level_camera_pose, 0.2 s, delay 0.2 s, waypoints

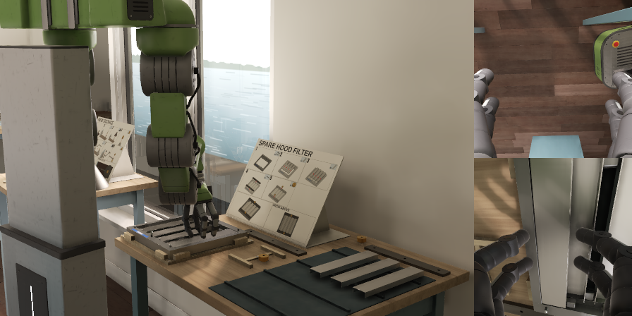R -107 577 1724, 13 97 -18, -59 22 78, 50, tips 18 -33 146, 18 33 146, -18 33 146, -18 -33 146. L -564 478 1988, 0 100 0, 55 0 -84, 126, tips 18 74 147, 18 -74 147, -18 -74 147, -18 74 147. Base. Camera 626, 0 20 98, 100 0 0
R473644681513597482441522578050t500500500i500500500m500500500r500500500 L359619747500600500555500416126t500500500i500500500m500500500r500500500 B500500500

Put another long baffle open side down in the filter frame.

R480640679512597481441522578058t500496500i500504500m500504500r500496500 L359619747500600500555500417126
